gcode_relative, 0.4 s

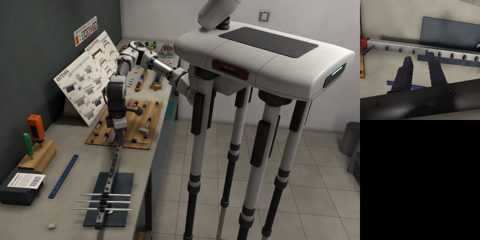R 357 369 180, 0 1 -100, -90 44 1, 26. Base. Camera -476 970 917, 55 -64 -53, -74 -67 4

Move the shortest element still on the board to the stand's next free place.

G91 G1 X59.8 Y-76.9 Z1.0 A0.1 B0.1 C11.5 S25.9
